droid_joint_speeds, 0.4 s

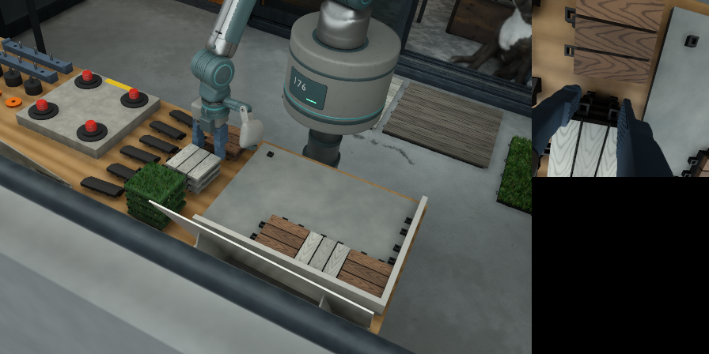R joints -5 47 102 9 32 -15, 575 64 54, -3 8 -100, -20 98 8, 56. Torso joints 282. Base. Camera 1240 804 919, -55 -48 -68, -71 70 8

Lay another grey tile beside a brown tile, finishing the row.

[-0.02, -0.15, 0.02, -0.03, 0.13, 0.06, 0.49, 0.000, 0.000, 0.000, 0.000]
